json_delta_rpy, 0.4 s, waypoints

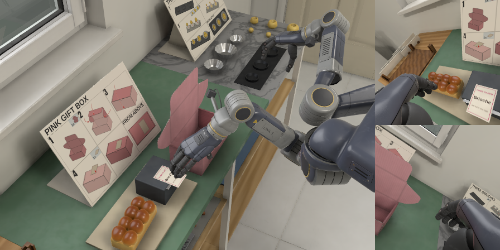R 528 -113 306, 17 16 -97, 93 29 21, 78, tips 15 1 124, 21 92 126, 4 94 125, -12 94 122, -28 95 107. L 418 351 217, 14 -2 -99, -25 -97 -2, 96, tips 15 12 123, 21 -106 124, 4 -106 125, -13 -107 122, -28 -104 102. Camera -306 964 1212, 57 -47 -67, -64 -77 0

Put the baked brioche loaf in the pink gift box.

{"right": {"position": {"x": 48.1, "y": 33.5, "z": -60.7}, "rotation": {"roll": 6.5, "pitch": -22.1, "yaw": 14.0}, "grip": 0.42, "thumb": {"thumb_x": 0.0, "thumb_y": 20.1, "thumb_z": 0.0}, "index": {"index_x": 0.0, "index_y": -18.7, "index_z": 0.0}, "middle": {"middle_x": 0.0, "middle_y": -19.9, "middle_z": 0.0}, "ring": {"ring_x": 0.0, "ring_y": -20.1, "ring_z": 0.0}, "little": {"little_x": 0.4, "little_y": -18.2, "little_z": 2.3}}, "left": {"position": {"x": 1.6, "y": 83.0, "z": -36.8}, "rotation": {"roll": 14.6, "pitch": -3.4, "yaw": -22.5}}}
